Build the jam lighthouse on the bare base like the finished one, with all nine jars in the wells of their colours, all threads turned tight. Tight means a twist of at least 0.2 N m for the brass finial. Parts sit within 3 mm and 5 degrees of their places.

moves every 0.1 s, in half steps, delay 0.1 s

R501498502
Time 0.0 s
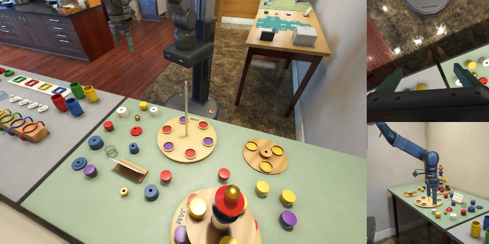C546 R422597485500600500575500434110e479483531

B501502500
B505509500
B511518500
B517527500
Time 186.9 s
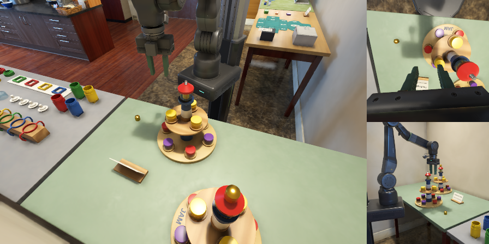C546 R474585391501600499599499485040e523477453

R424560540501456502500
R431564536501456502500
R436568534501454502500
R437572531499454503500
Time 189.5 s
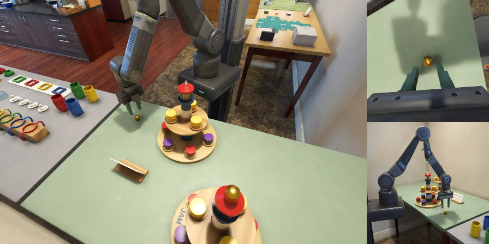C546 R440643408500600500566500575040e479502422

R503546501
R501552502
R501544502
R503534501500500500500
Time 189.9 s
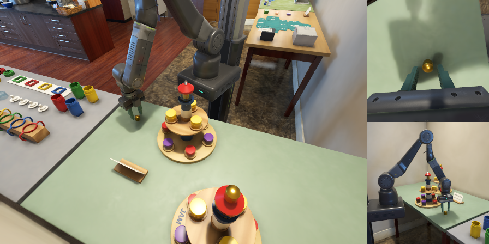C546 R440653408500600500566500575040e474509417

R502524499500500500473
R500512500
hold
hold
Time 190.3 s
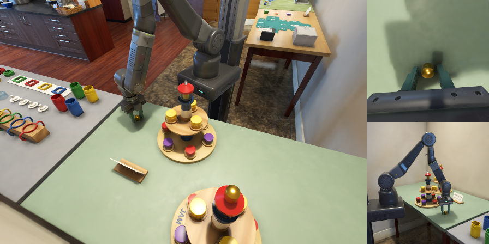C546 R440657408500600500566500575040e472512415

hold
hold
hold
hold
hold
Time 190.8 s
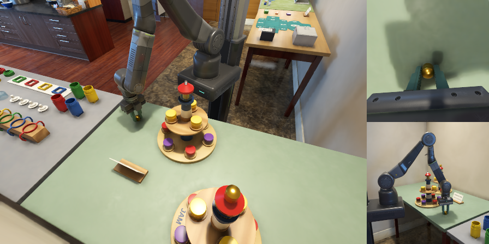C546 R440657408500600500566500575025e472512416

hold
R503496501
R503480501
R503460501500496500500
R508436498500488500500
R515418495500478500500
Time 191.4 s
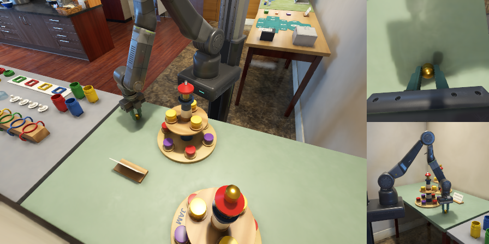C546 R441649408500600500563500577025e477506419

R531404487500466500500
R545398478500458500500
R557402472500456500500
R562412472500454500500
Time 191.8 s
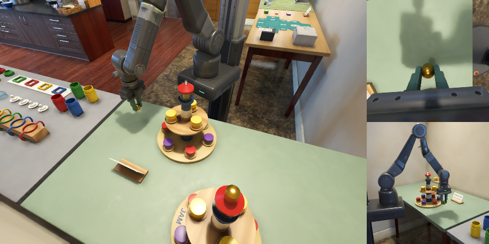C546 R448631404499600500543500590025e493492428

R562420472499454498500
R560424473501454497500
R558424474500454500500
R557426476500454500500
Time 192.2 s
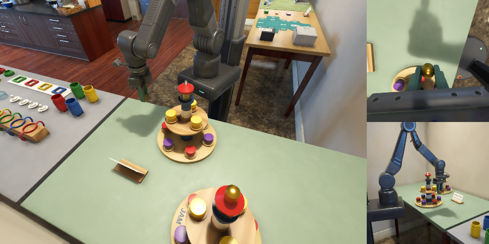C546 R460614398500600500510500600025e509483437

R558426478499454498500
R556424477499454498500
R558424478500454500500
R560424477500454500500
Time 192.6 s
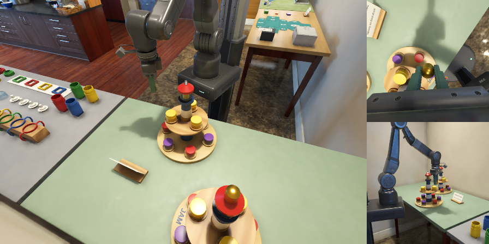C546 R474596392500600500471500596025e520478447

R565424473499454498500
R571428467499454498500
R577434462500456500500
R578442459500462500500
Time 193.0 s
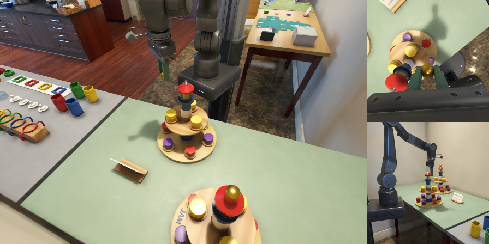C546 R487582386500600500444500583025e528476456

R568456462499470498500
R555470466499478498500
R541480475501484497500
R531486481502490499500
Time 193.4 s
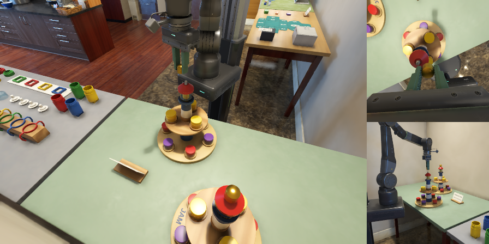C546 R502573378500600500427500568025e530476458

R517494489500494500500
hold
hold
hold
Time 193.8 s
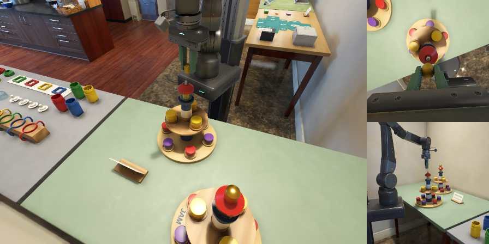C546 R504572377500600500425500566025e530476457

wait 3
R497500504
hold
R498498501
R500498500
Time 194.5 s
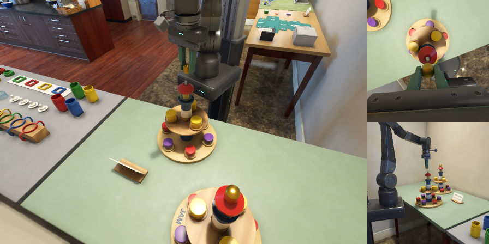C546 R504572377500600500425500566025e530476457

R500500500
R496510497
R492522493
R492528493
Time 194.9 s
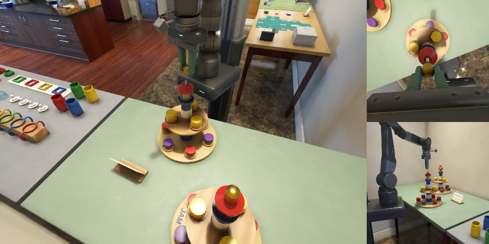C546 R503575376500600500425500566025e530476455

R496528495
R497522499
R499518503
R501514502
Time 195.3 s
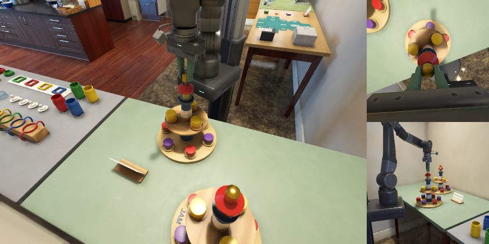C546 R502580375500600500425500566025e529477452

R501510502
R501506502
hold
hold
R500502500500544500500
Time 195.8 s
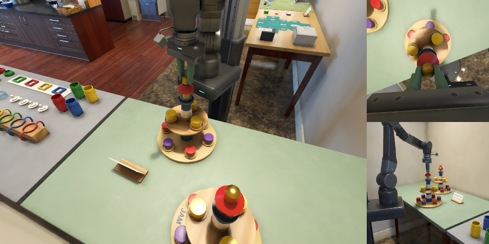C546 R503581375500600500425500566025e529477451

R500502500500588500500
R500502500500604500500
R500502500500606500500
R500502500500606500500
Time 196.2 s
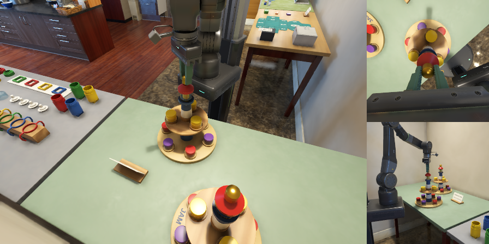C546 R503582375500600500475500597025e529477451

R500502500500606500500
R500502500500606500500
R500502500500608500500
R500502500500608500500
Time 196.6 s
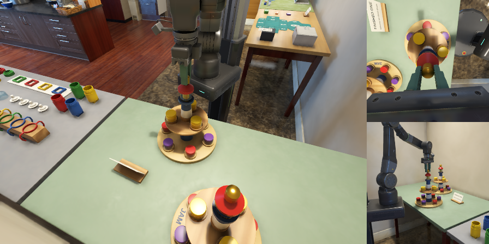C546 R503582375500600500559500581025e529477451

R500502500500606500500
R501502502500606500500
R501502502500606500500
R501502502500606500500
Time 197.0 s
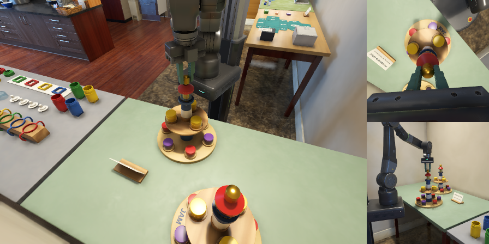C546 R502582375500600500597500526025e529477451

R501502502500606500500
R501502502500608500500
R501502502500608500500
R501502502500606500500
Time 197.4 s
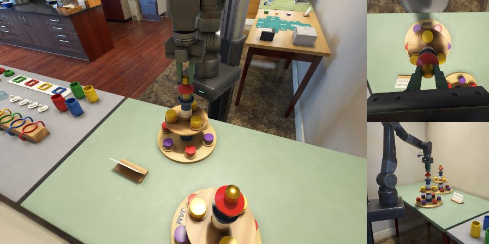C546 R502582375500600500587500450025e529477451

R501502502500606500500
R501502502500606500500
R501502502500606500500
R501502502500606500500
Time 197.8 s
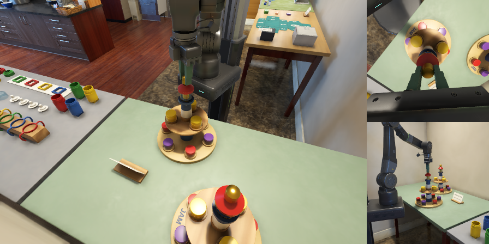C546 R502582375500600500527500404025e529477451

R501502502500608500500
R501502502500608500500
R501502502500606500500
R500502500500606500500
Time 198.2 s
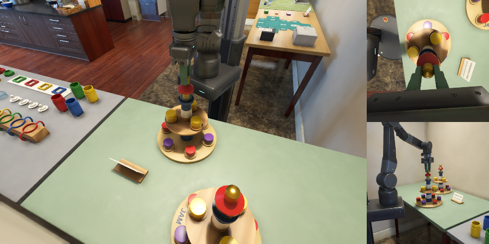C546 R502582375500600500452500413025e529477451

R500502500500606500500
R500502500500606500500
R500502500500600500500
R500502500500564500500
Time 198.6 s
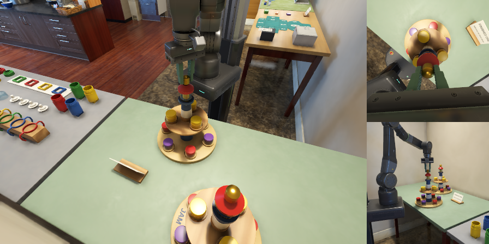C546 R502582375500600500404500471025e529477451

hold
hold
hold
R500500500
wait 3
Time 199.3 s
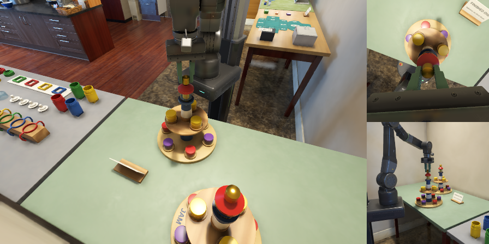C546 R502582375500600500401500489025e529477451

hold
hold
hold
hold
R500500500500500500510
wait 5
R499498503500490500500
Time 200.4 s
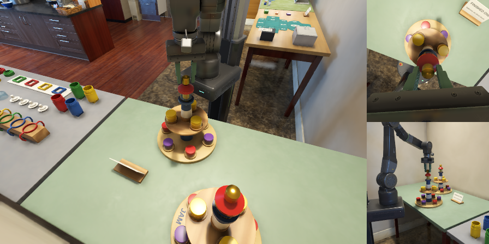C546 R502582375500600500401500489035e529477451

R499500503500450500500
R501502502499412498500
R501502502499392498500
R498500501500388500500
